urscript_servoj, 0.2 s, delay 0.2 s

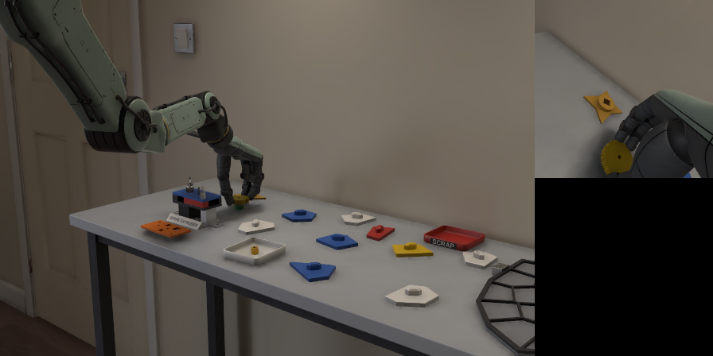R joints -24 36 57 -18 -58 29, 767 266 38, 3 -1 -100, 100 0 3, 41, tips 19 25 149, 31 85 150, 9 85 150, -13 51 67. Torso joints 680. Camera -401 -961 499, 70 68 -24, 69 -72 -1
servoj([-0.4180, 0.6204, 0.9948, -0.3105, -1.0063, 0.4996])
rq_move(164)
set_thumb([0.019, 0.025, 0.149])
set_index([0.031, 0.085, 0.150])
set_middle([0.009, 0.085, 0.150])
set_ring([-0.013, 0.051, 0.067])
set_torso([0.680])

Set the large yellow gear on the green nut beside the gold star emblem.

servoj([-0.4176, 0.6233, 0.9600, -0.3174, -0.9713, 0.5132])
rq_move(198)
set_thumb([0.020, 0.032, 0.148])
set_index([0.031, 0.082, 0.149])
set_middle([0.009, 0.082, 0.149])
